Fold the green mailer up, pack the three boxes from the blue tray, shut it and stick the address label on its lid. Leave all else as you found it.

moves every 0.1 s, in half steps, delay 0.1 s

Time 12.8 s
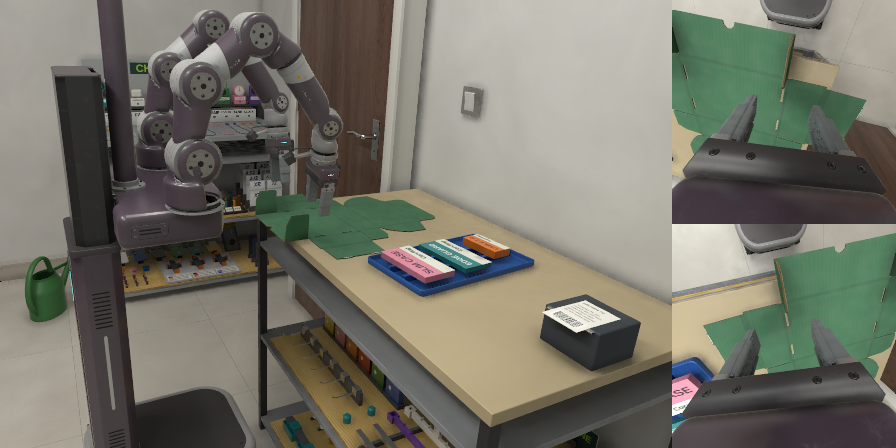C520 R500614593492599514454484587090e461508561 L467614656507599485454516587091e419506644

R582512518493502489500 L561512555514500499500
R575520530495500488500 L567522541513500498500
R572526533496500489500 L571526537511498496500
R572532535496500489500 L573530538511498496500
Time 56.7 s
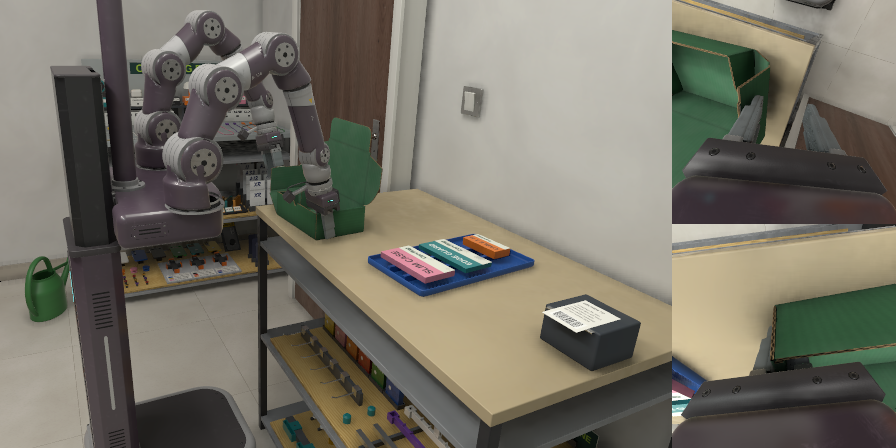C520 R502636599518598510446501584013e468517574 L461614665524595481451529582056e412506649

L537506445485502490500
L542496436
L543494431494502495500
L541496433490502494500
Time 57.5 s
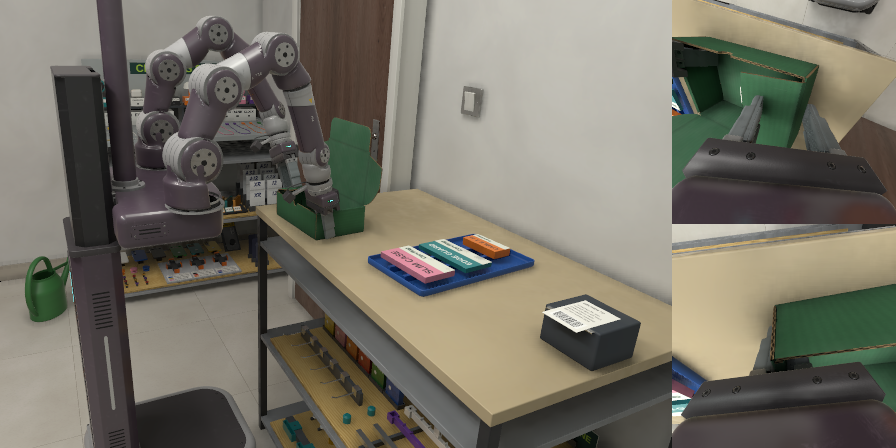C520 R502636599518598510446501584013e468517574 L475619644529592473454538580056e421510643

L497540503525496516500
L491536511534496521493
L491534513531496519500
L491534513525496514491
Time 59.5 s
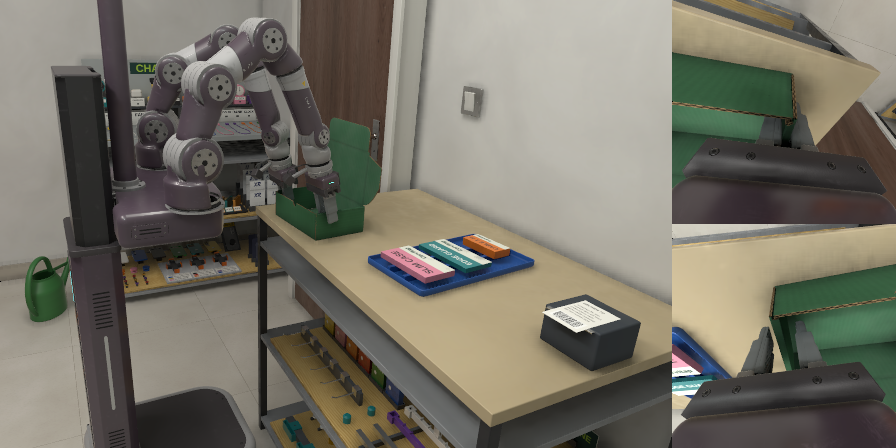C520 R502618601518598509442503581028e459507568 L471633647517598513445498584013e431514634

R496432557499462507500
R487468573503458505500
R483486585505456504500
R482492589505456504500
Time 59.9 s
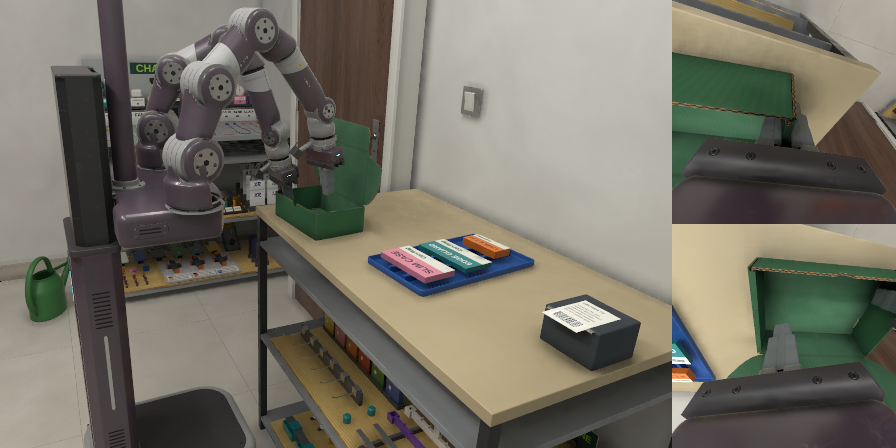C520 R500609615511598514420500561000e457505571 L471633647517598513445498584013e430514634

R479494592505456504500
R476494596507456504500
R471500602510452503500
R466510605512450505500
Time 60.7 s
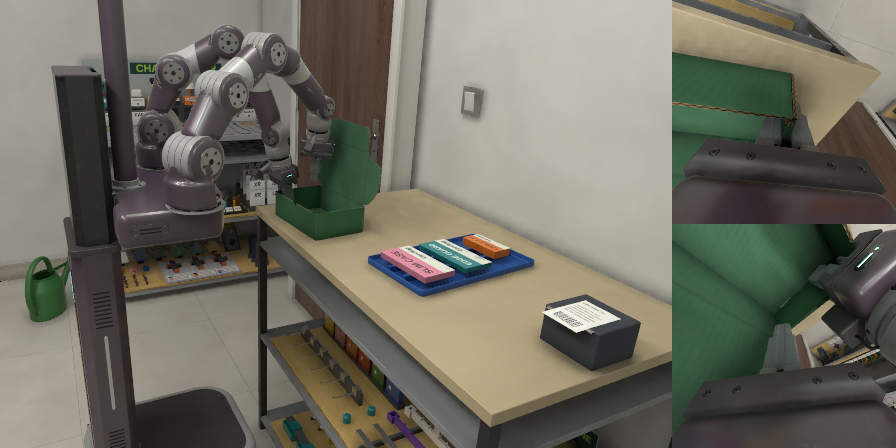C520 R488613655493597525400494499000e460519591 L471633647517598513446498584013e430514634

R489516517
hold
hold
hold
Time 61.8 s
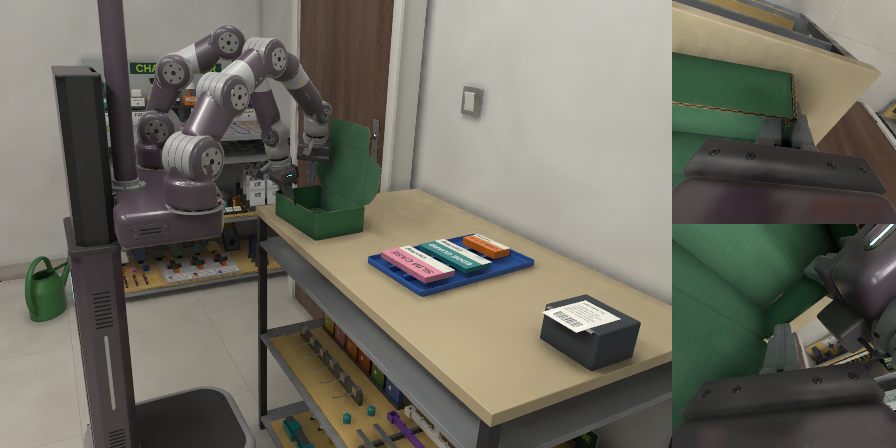C520 R487615657493596527400493498000e460520592 L471633647517598513445498584013e430514634

R495510496 L496502499505500504504
R492520494 L493504496
R494520495 L493506496
R495514496 L494510498
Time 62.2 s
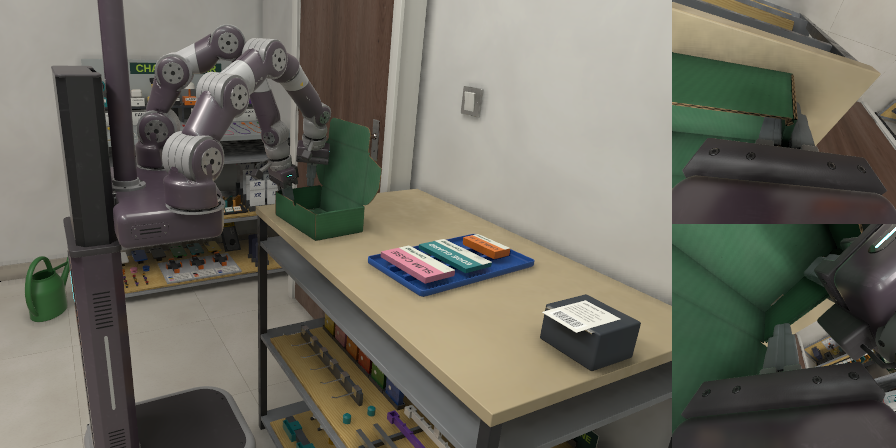C520 R486618656493596526400493498000e460521593 L471633646516598514445498584013e430514633

R497512497 L496512499
R497518497499500502500 L496514499
R497522497 L496518499
R498524499 L496520499503500503504
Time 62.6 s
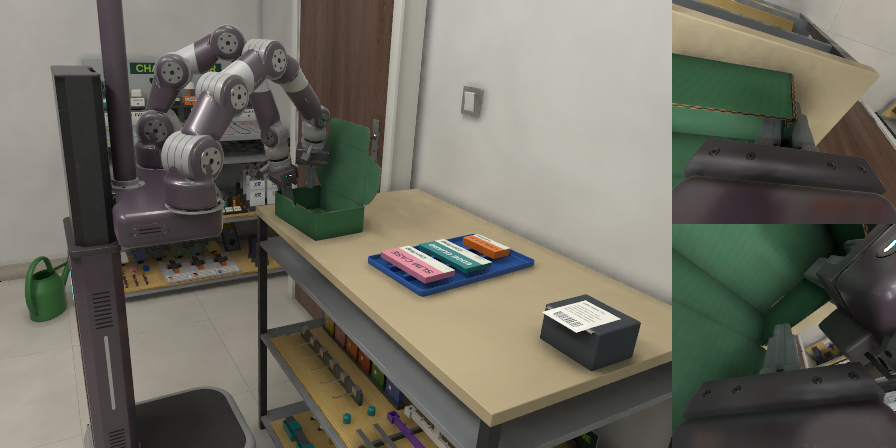C520 R486618656493596527400494498000e460522593 L471633646517598514445498584014e431515634

R497526500 L494520500
R497528500 L494520500
R497530500 L494520500
R497532500 L496520502503502505504
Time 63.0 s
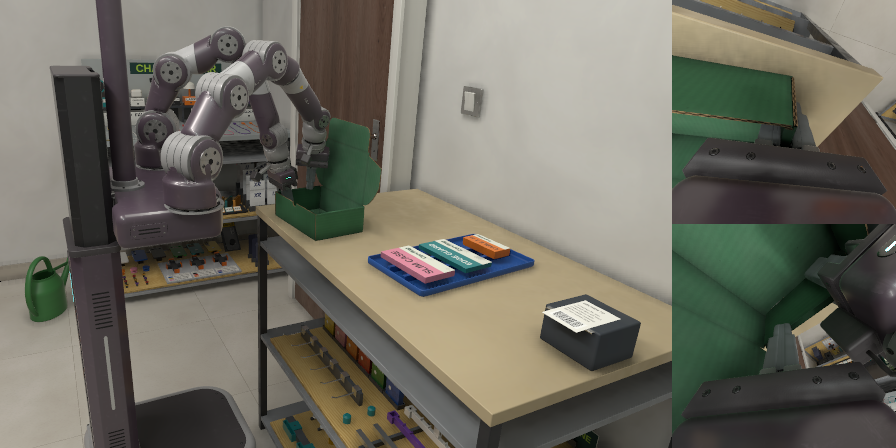C520 R486619656493596527400494498000e461522594 L471635646517598513445498583014e431516634

L496520502
hold
L500514503
hold
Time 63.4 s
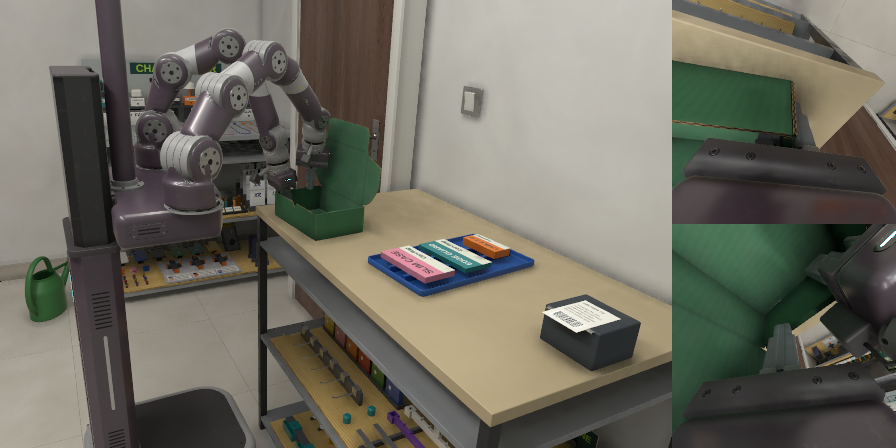C520 R486619656493596528400494498000e461522593 L470636646517598513446498584014e432517634

L500512503
hold
R497526500 L500510503503500503490
R501492493 L500504503
R506458481497502500540 L500496503505500504522
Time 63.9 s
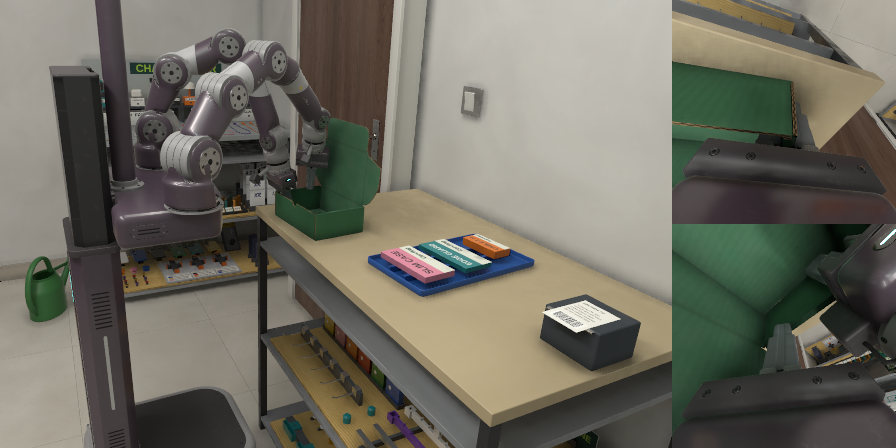C520 R486619656493596527400493498000e460522593 L470636646517598513445498584013e431516634

R511442462496514499540 L500490503
R511448441494526498540 L497478500503500503523
R511462428494532498520 L497434497
R513468419493534499500 L496394499502500501540
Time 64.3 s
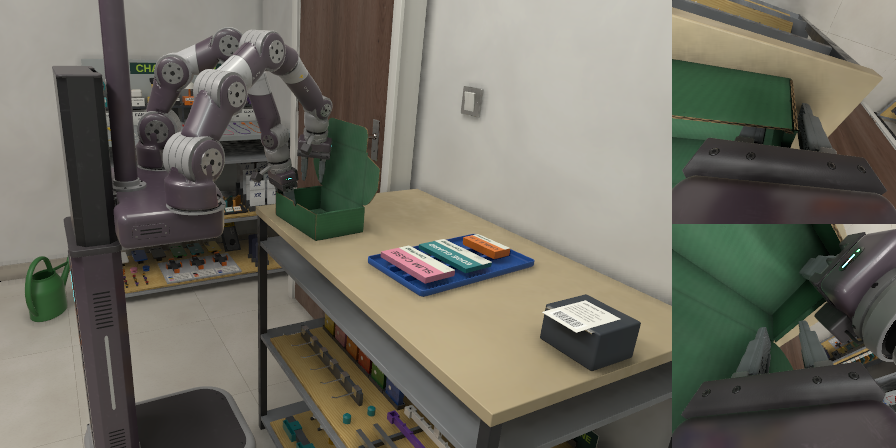C520 R489609647497597525401494512050e457512584 L470632646516598514446497584040e428511633

R516470416493536499500 L485376503497500503540
R516472414491536498540 L471378507492500503525
R514474404490536499540 L447404516492500503500
R511478394490538499515 L425430526495500503500
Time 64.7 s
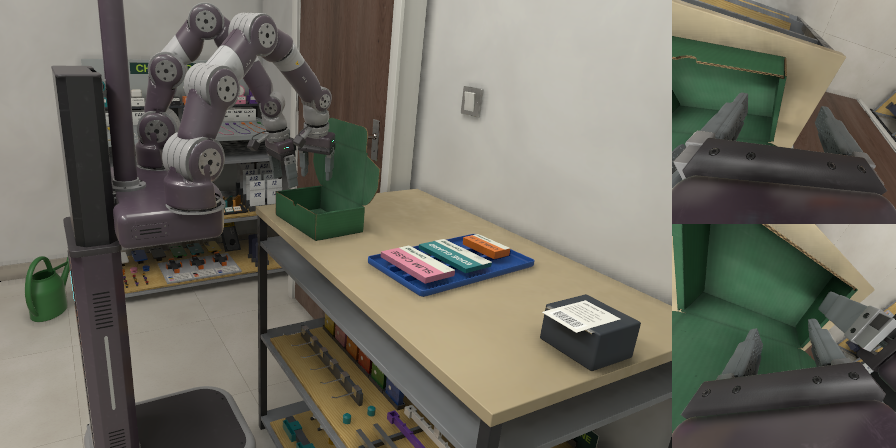C520 R493603629504598520407496537090e454504572 L466607647515598511446499584094e409498631

R511480386491540498500 L410444531496500505500
R508480383491542498500 L406452533
R508480383490542499500 L413458531499498504500
R507482387492538501500 L428466526500498506500
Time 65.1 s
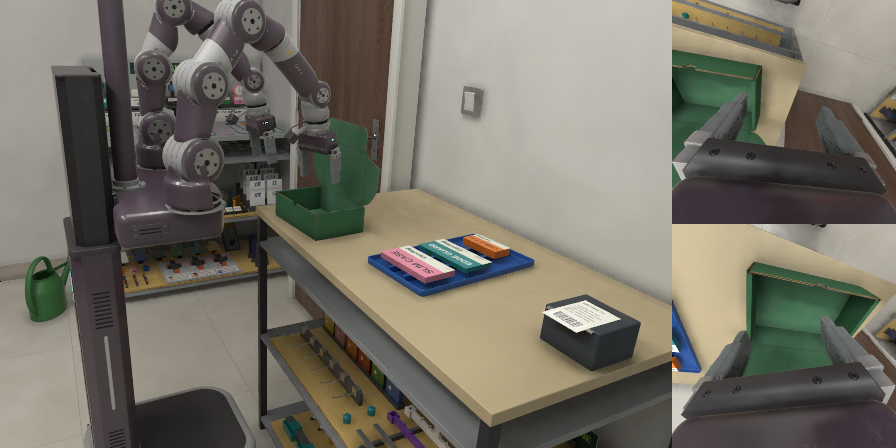C520 R495598605510599513422499563094e448498560 L448595654514599508446501584094e389493628

R507482396494530500500 L459482515
R505484405497522500500 L485494505
R503486410499516502500 L497498500
R501484412499516502500
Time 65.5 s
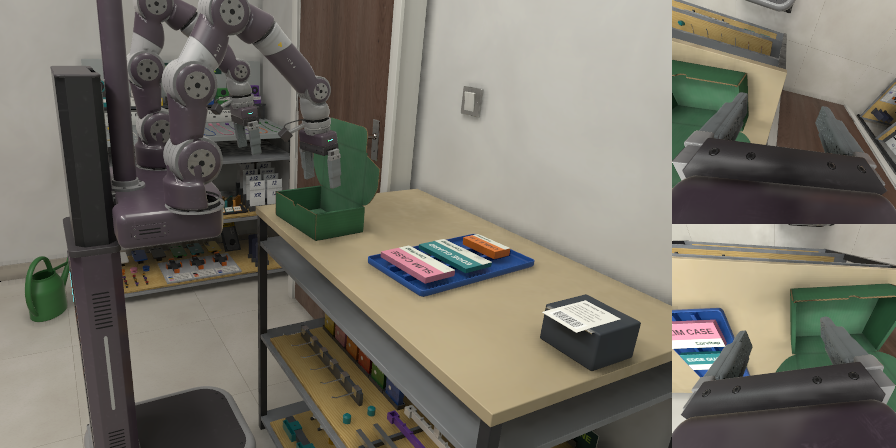C520 R497595584511599509437500577094e442495550 L441591656512599508446500584094e385492626

R502484415500516500500
R501484422500514500500
R499490452
R500496482497504500500
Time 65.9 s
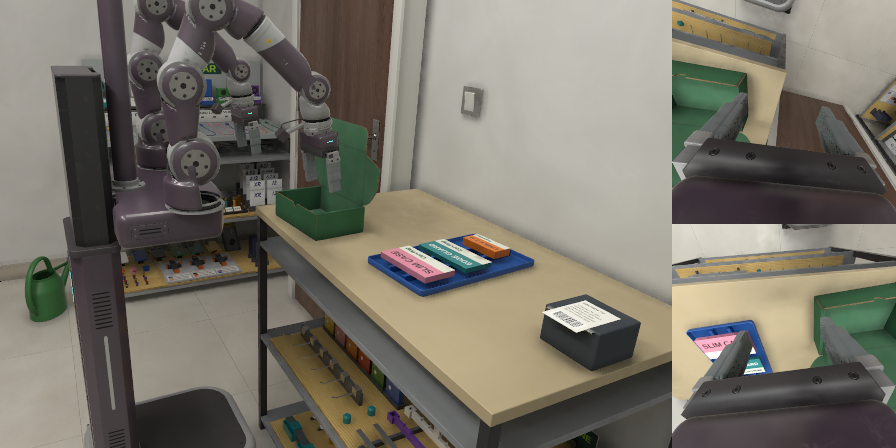C520 R498592567511599509445499584094e437494545 L441591656511599508446499584094e385492626

hold
R500500500
hold
hold
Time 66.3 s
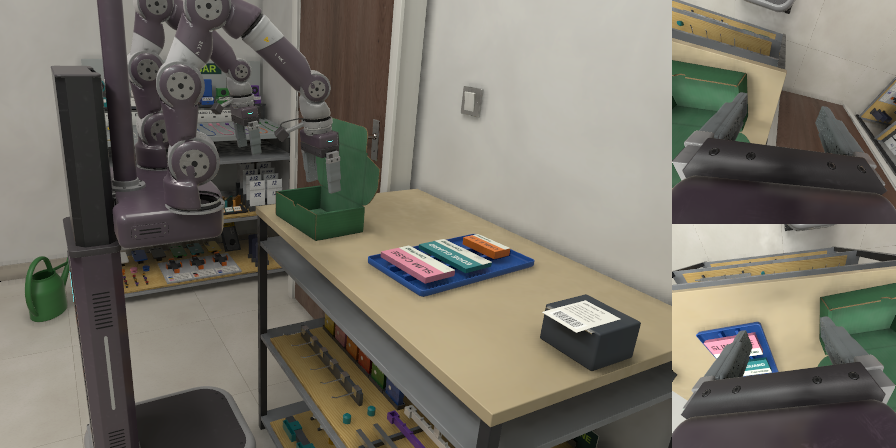C520 R498592566511599508446500584094e437494545 L441591656511599508446499584094e385492626

B500500502
B499499506
B498497513
B497496521
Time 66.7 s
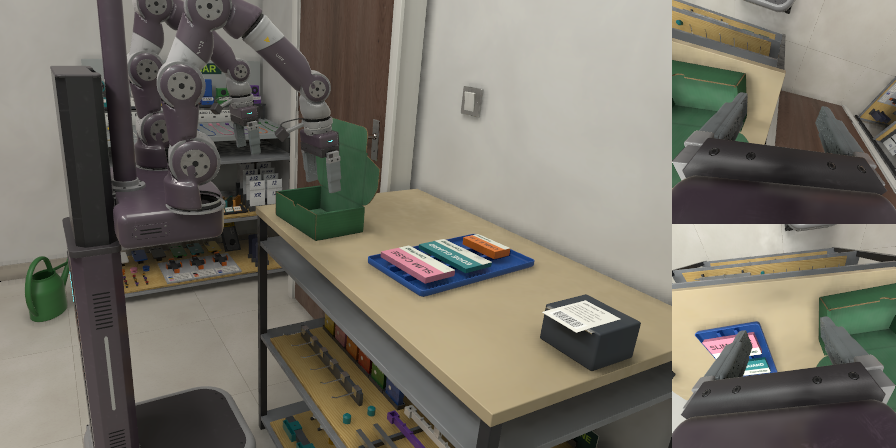C520 R498592568511599508444500583094e438494545 L439591657511599508444499583094e384492625

B496495528
B495494535
B495492541
B494491547
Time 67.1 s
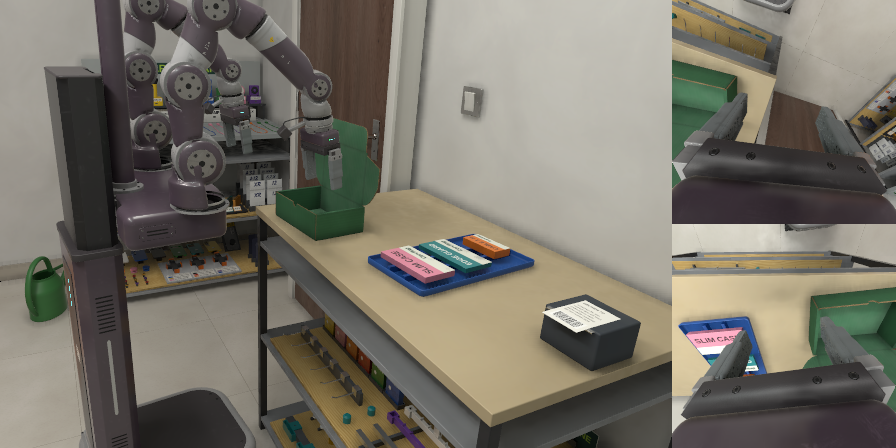C520 R498592575510599509436500577094e440494547 L430591658510599510436499577094e378492621

B493490553
B492489559
B492488564
B491487568
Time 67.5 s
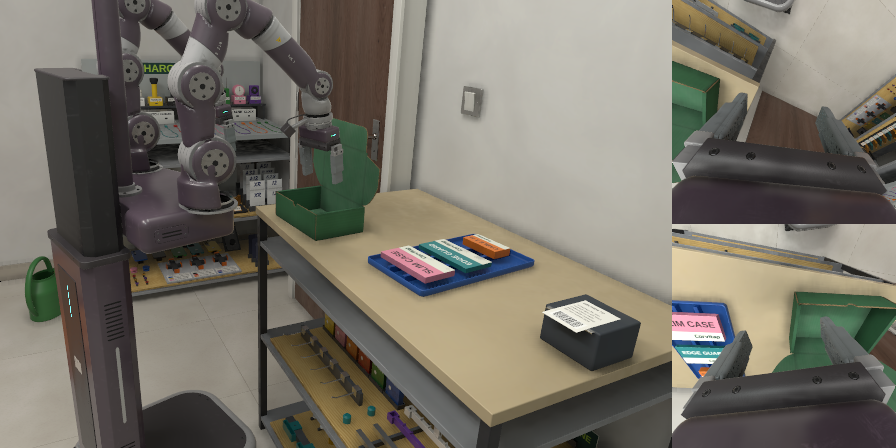C520 R496592588509599511424500565094e444494550 L415591657508599511423499564094e370492612

B490487572
B490486575
B490485579
B490484581
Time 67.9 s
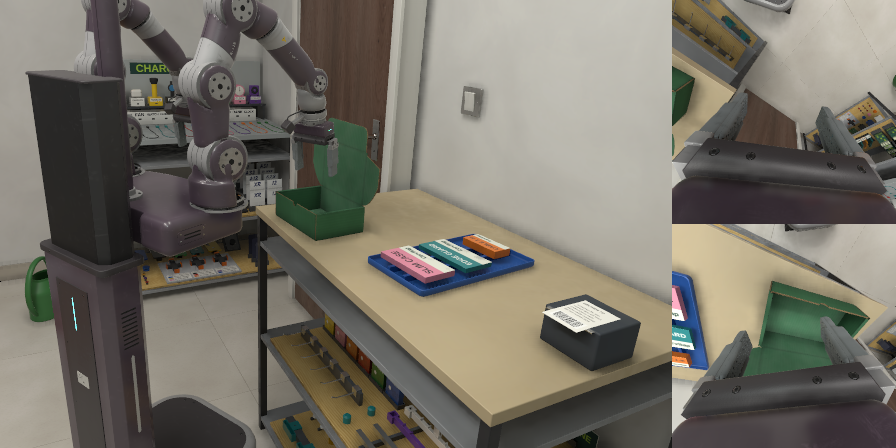C520 R490592604506599512411500546094e449494555 L395591653506599513411499545094e362492599

B490484582
B489484584
B489484585
B490484584
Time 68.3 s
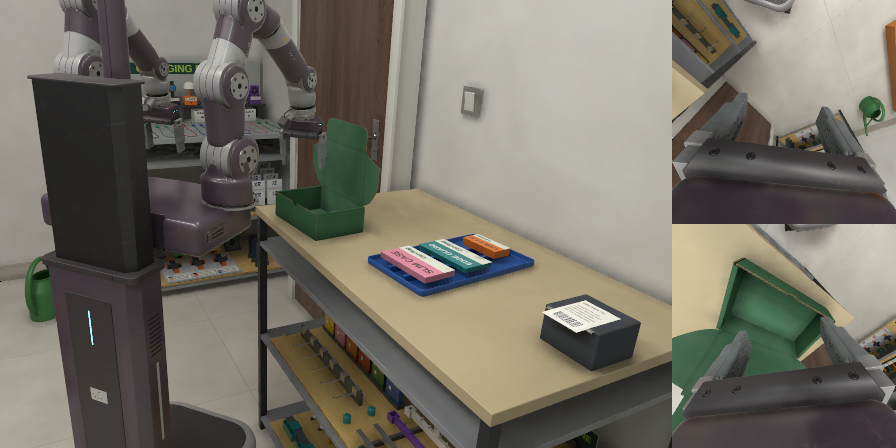C520 R480592619503599513402500522094e452494562 L376591643502599514402499521094e357492582

B490484583
B489485582
B489485580
B490485577
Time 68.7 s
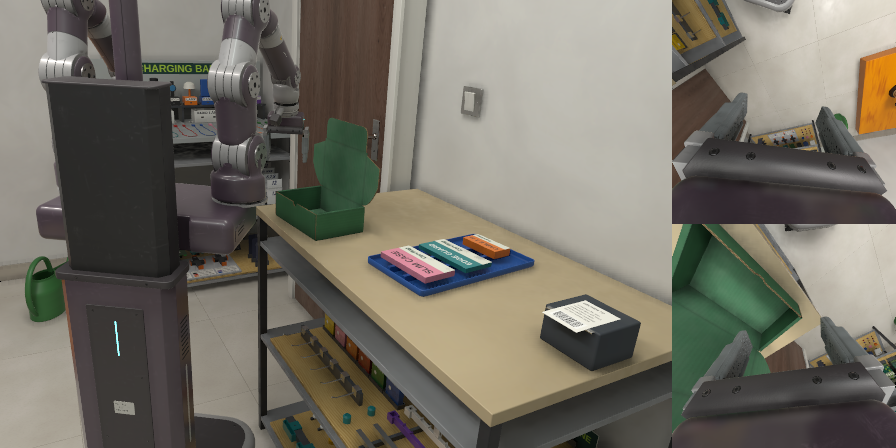C520 R467592631499599514400500497094e453494569 L360591629499599514400499497094e357492565

B491486574
B491487570
B491488566
B492488561
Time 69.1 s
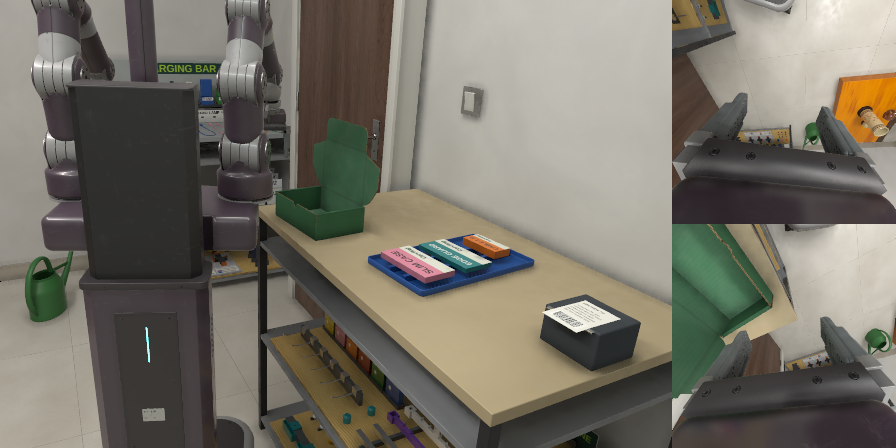C520 R453592639496599513403500476094e453494575 L349591613496599513403499475094e360492551

B493489556
B494491550
L500500500 B494492545
B495493538
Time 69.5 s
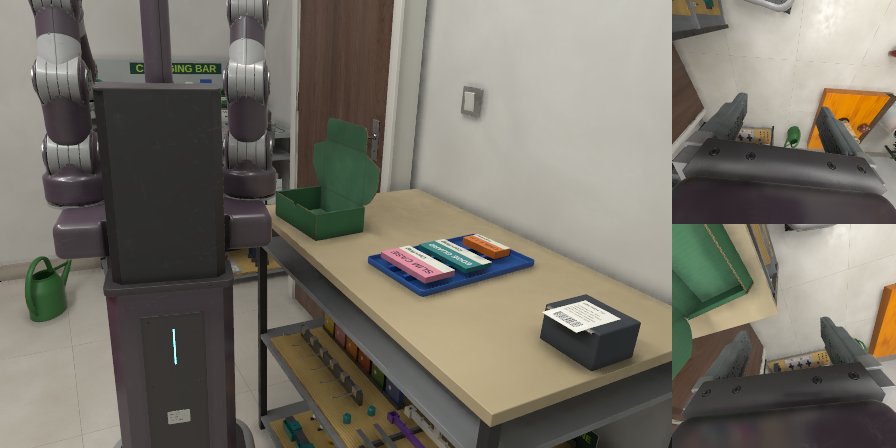C520 R442592643494599512408500461094e452494579 L343591601494599513408499460094e363492541

B496494531
B497496524
B497497518
B498498510
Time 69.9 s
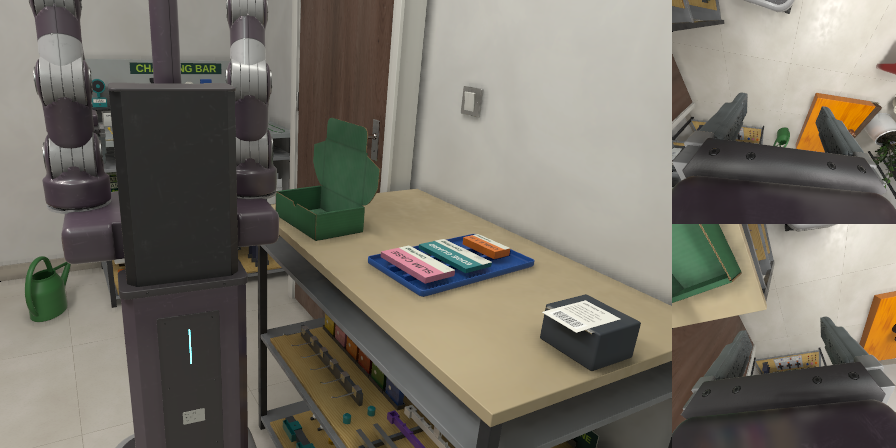C520 R436592644493599512411500454094e451494582 L341591595493599512412499453094e366492536

hold
hold
hold
hold
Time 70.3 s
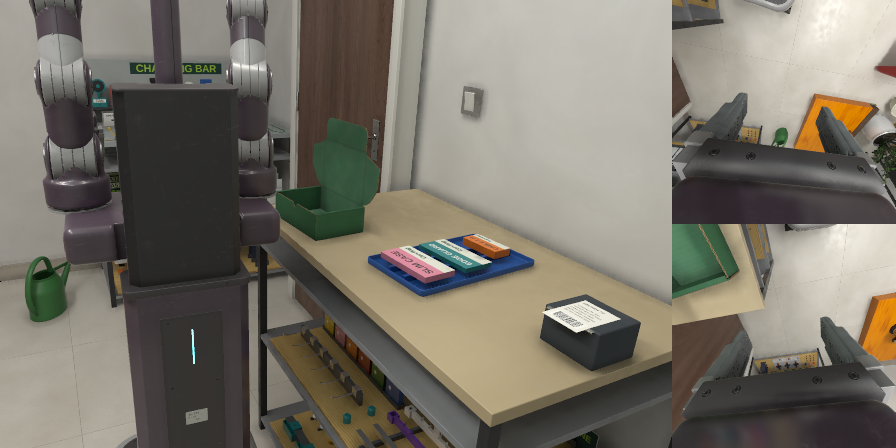C520 R436592644493599512412500453094e451494582 L341592594493599512412499453094e366492536

hold
R538504490498500499500
R577510481e512490495 Le500502500
R601514473497498497500
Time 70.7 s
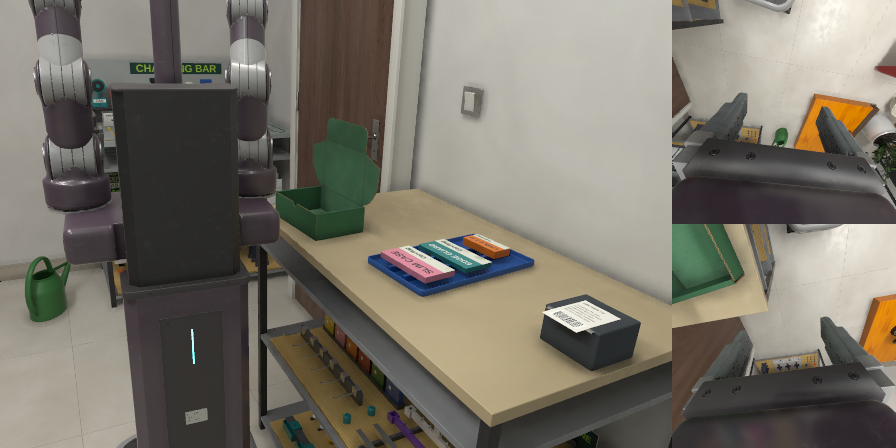C520 R444593642493599511412499453094e453493581 L341592594493599512412499453094e366493536

R611516468495498496500
R615518467495500496500
R615518461494500495500
R613518454494498495500
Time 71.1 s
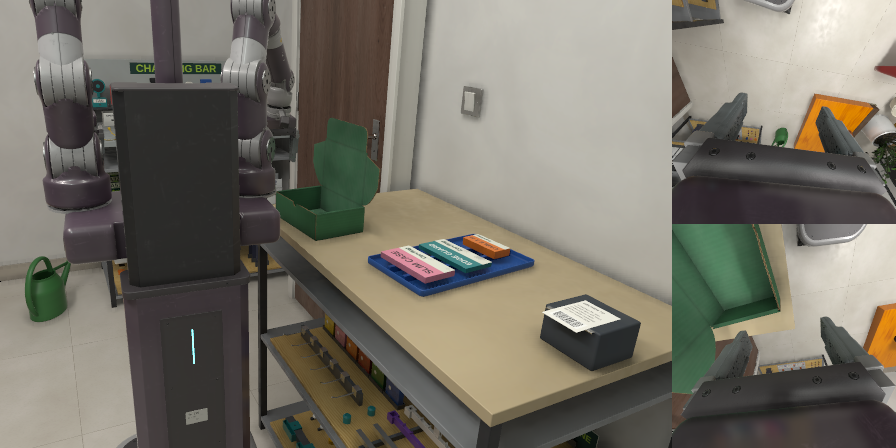C520 R468597636494599508412499452094e456493581 L341591594493599512412499453094e366493536

R609518449495498493500
R606518440495500493500
R598518431494500495500
R587518416492498494500
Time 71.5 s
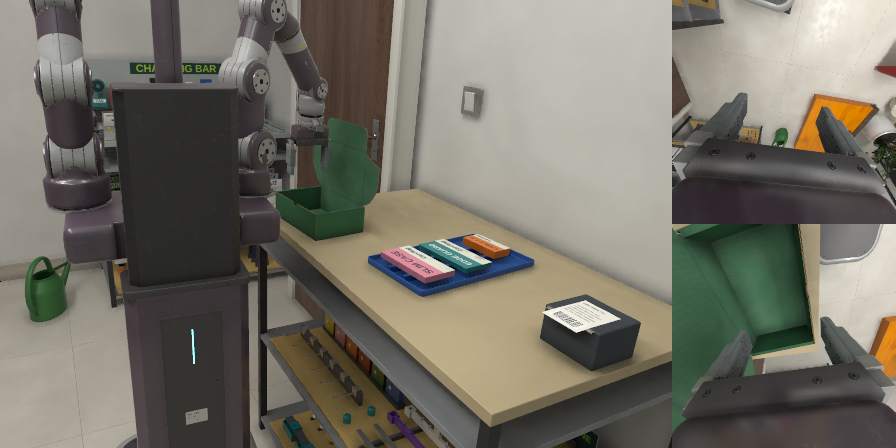C520 R490601624496600505413499451094e462494582 L341592594493599512412499453094e366493536

R576518407492498494500
R564518397494498495500
R554520391494498495500
R542520386492500494500
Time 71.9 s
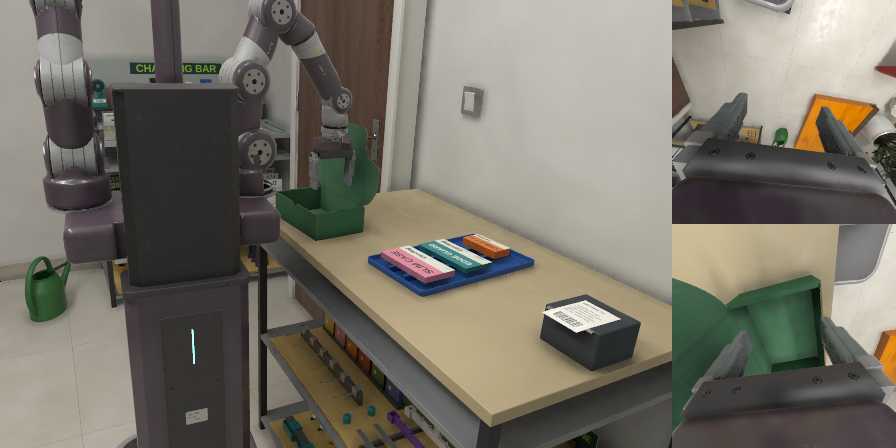C520 R505605603498600503413499450094e467495579 L341591594493599512412499453094e366493536

R536518384492500494500
R539514386491498495500
R551510391
R567506397493498496500
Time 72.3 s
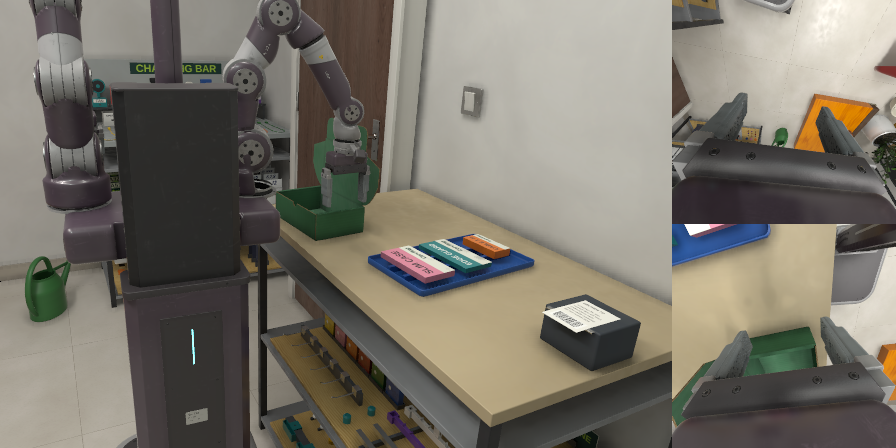C520 R515608580500600500414500449094e472496574 L341592594493599512412499453094e366493536

R578504406491498495500
R585502415491500495500
R593500424493500496500
R605498445493498496500
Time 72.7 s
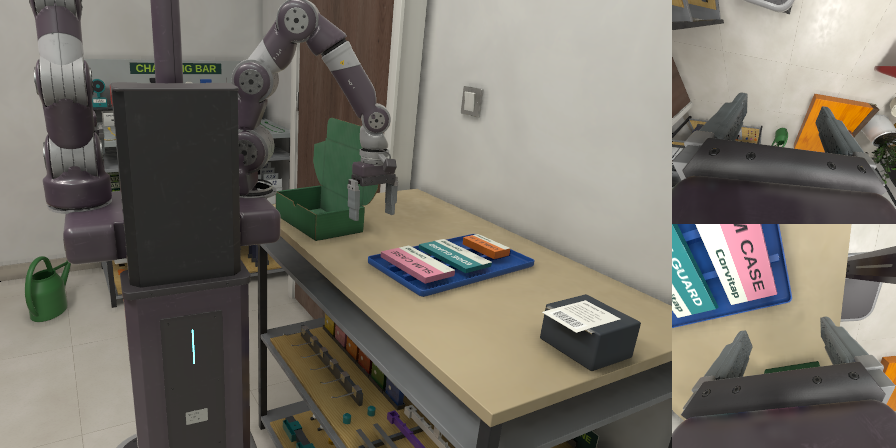C520 R534609562502600496414500449094e485500569 L341591594493599512412499453094e366493536

R614498468493498496500
R616498496493498496500
R615498522494498495500
R611498542495498493500
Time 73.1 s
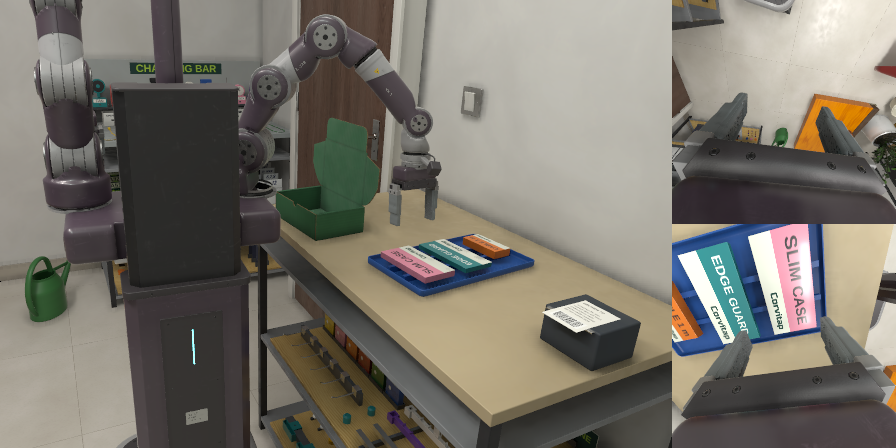C520 R558609560504600492415499448094e501509569 L342591594493599512412499453094e366493536

R602498553495500493500
R581500538494500495500
R552504510494498495500
R493506468497498495500
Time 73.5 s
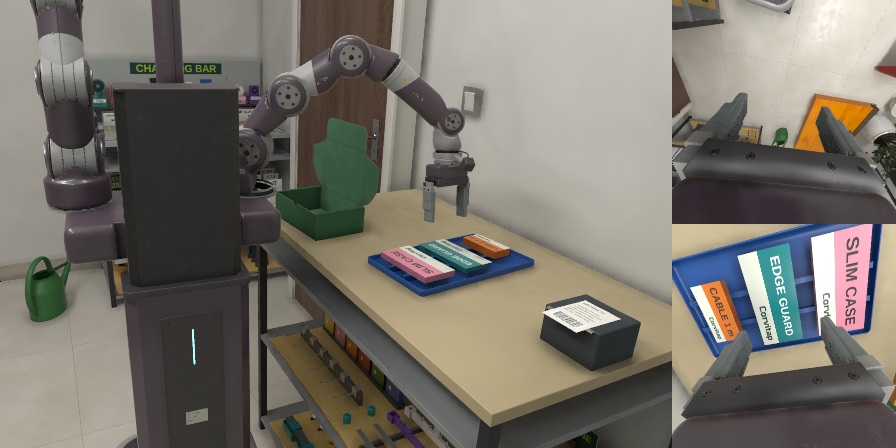C520 R576610568506599488415499447094e512518573 L342591594493599512412499453094e366493536

R440506435497498495500
R414508419495498496500
R413516423495498496500
R437534444
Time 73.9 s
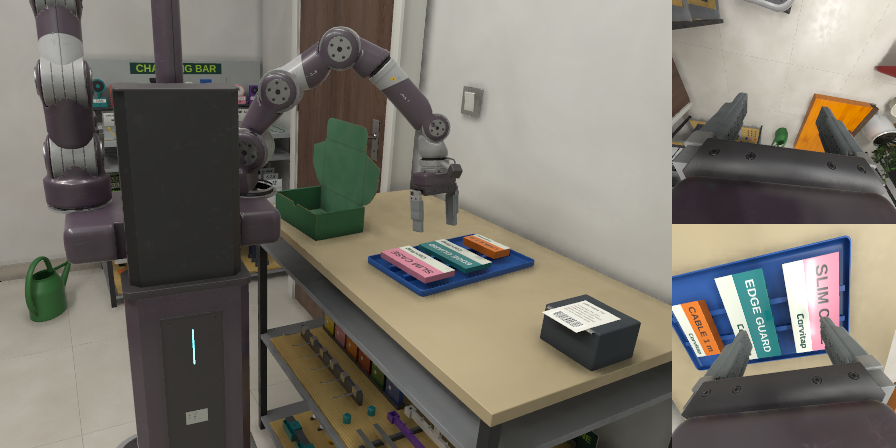C520 R561613552510598486416501446094e503511566 L341591594493599512412499453094e366493536

R465546470496500499500
R485532487
hold
hold
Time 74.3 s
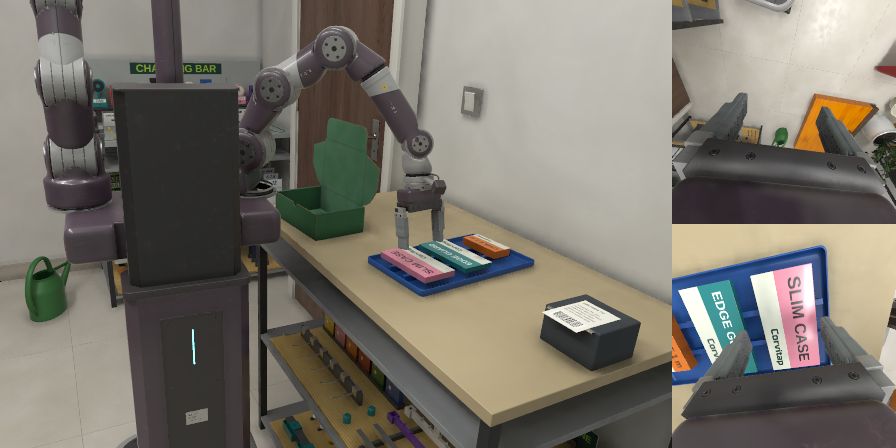C520 R557619547511598484416500446094e503512564 L342591594492599512412499453094e366493536

R496498502
R497500500
R496510499
R491520498
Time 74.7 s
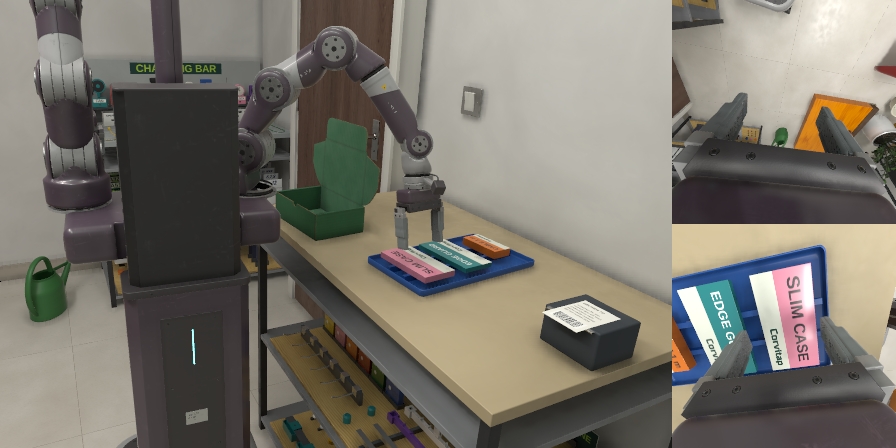C520 R556620547510598484416500446094e504512564 L341591594493599512412499453094e366493536

R488524498
R491524498
R496528499
R497532500
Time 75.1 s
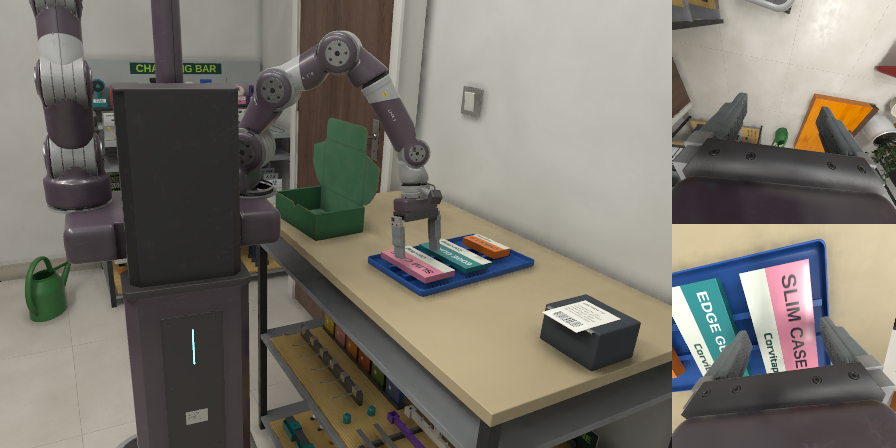C520 R555626547510598484416500446094e506515563 L341591594493599512412499453094e366493536

R499528502
R499524502
R497514500
R497502500500500500497
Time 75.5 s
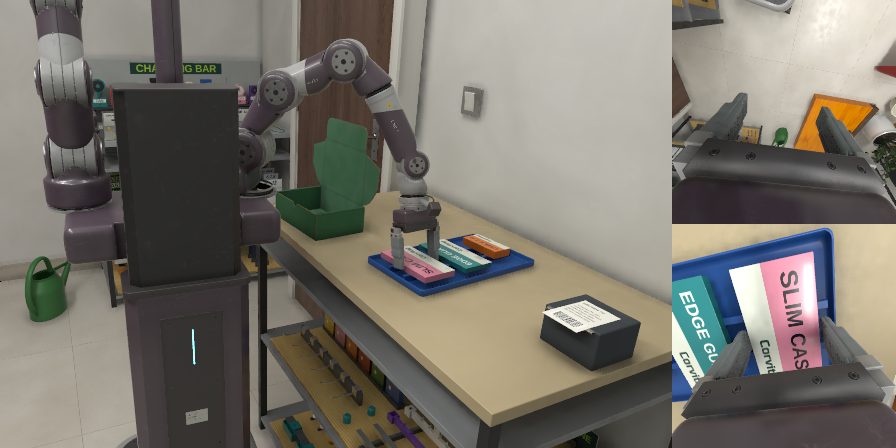C520 R555632547510598484416500446094e509519563 L342591594493599512412499453094e366493536

R497498500500500500497
R497498500500500500497
hold
R499498502500500500497
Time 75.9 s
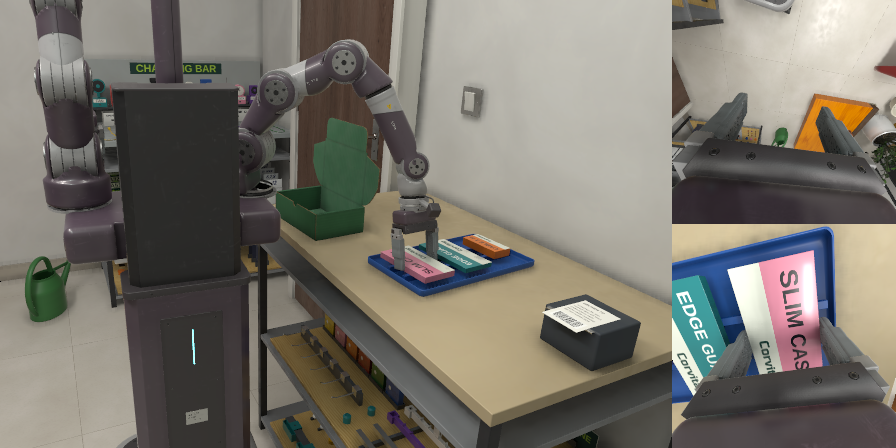C520 R555632547510598484416500446088e509519563 L341591594493599512412499453094e366493536

hold
R497498500500500500497
R497498500500500500497
R497498500500500500497
R497498500500500500497
R497498500500500500497
R499498502500500500497
R499498502500500500497
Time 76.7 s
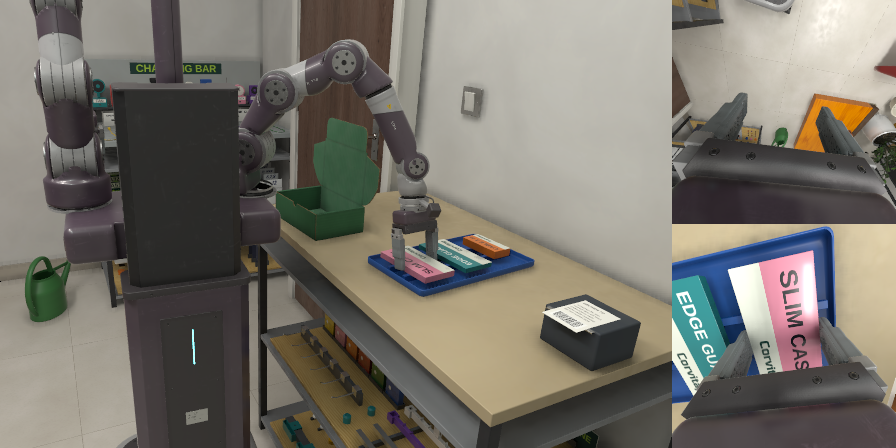C520 R555632547510598484416500446086e509519563 L341591594493599512412499453094e366493536

R496496502500500500497
R496496502500500500497
R499498502500500500497
R499498502500500500497
R497498500500500500497
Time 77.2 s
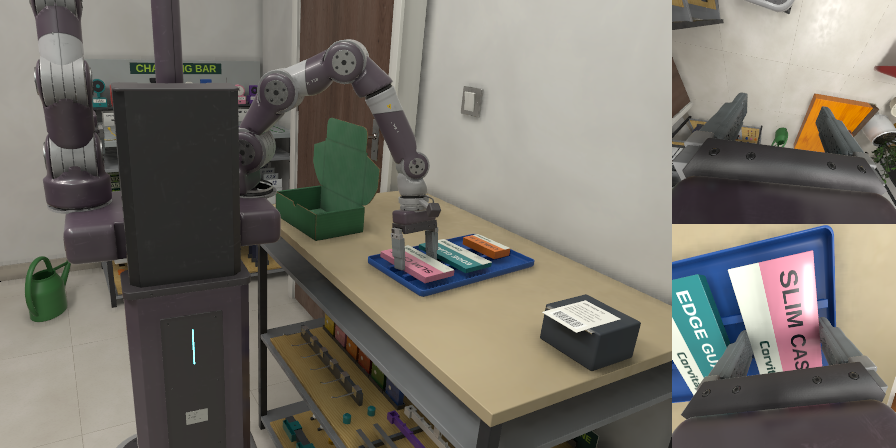C520 R555632547510598484416500446086e509519563 L342591594492599512412499453094e366493536

R497498500498500499497
R497484500498500499497
R497458500
R497434500
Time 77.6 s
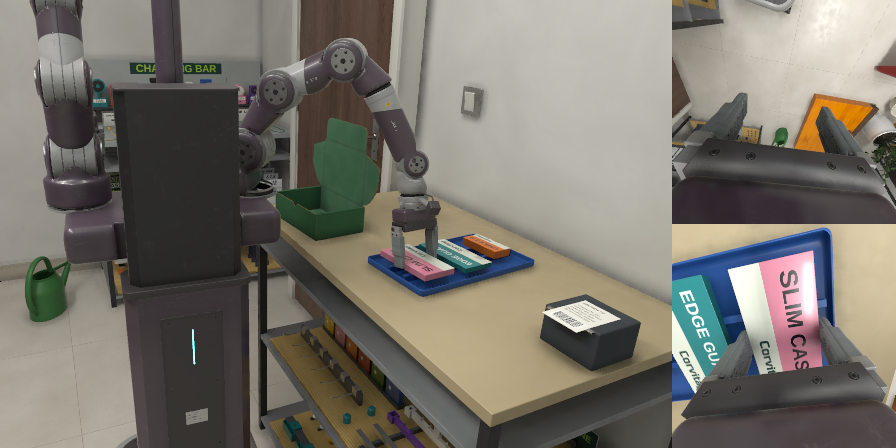C520 R555628547510598483416500446086e507516563 L342591594492599512412499453094e366493536

R497420503501500498497
R488420527501500498497
R474432562500500500497
R453452583499500502497
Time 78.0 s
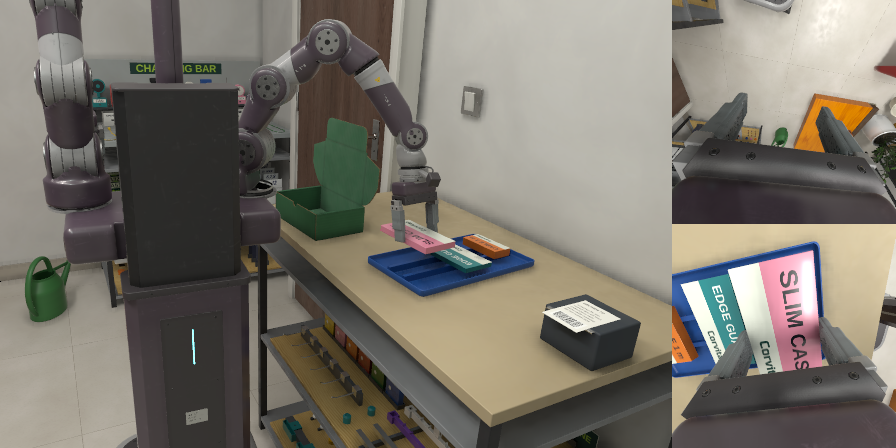C520 R552612553511598484416501446086e496507568 L341591594492599512412499453094e366493536

R429474587502500501497
R411490579502500501497
R402496572502500501497
R401498570502498501497e440474525 Le500502500
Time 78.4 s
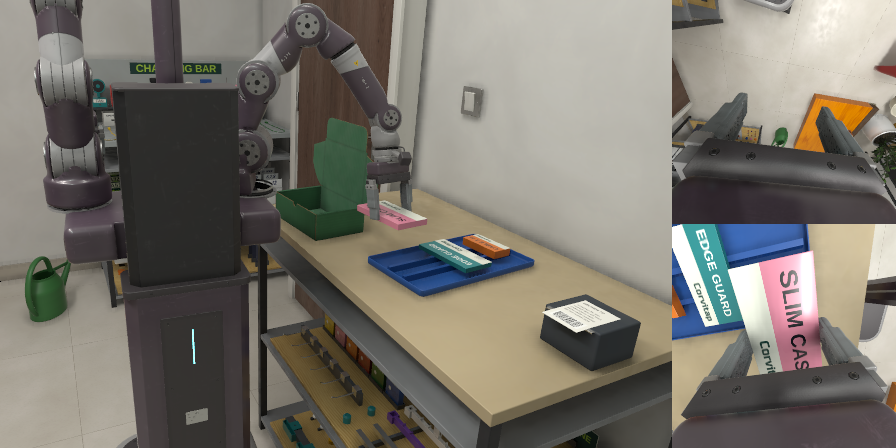C520 R535609570512598483416501446086e482500575 L341591594492599512412499453094e366493536

R401500573502498501497
R410500581
R421502590
R431502599
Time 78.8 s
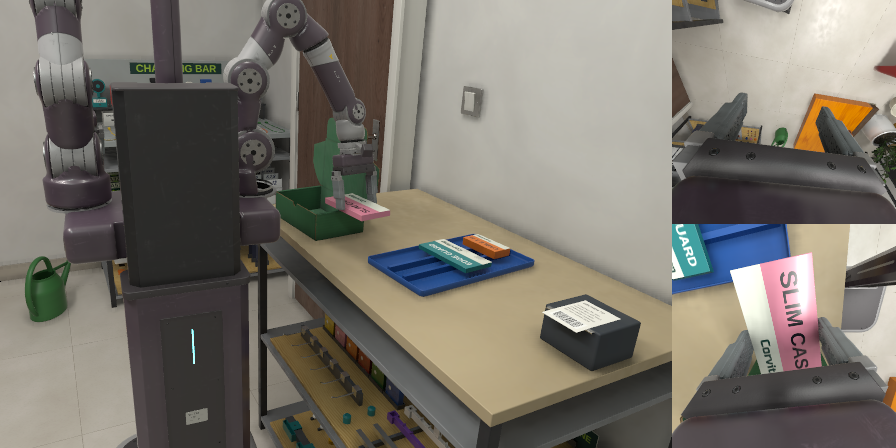C520 R515608586512598483416501445086e470496579 L341591594492599512412499453094e366493536

R440502607
R443502607
R440504604505500504497
R440508596
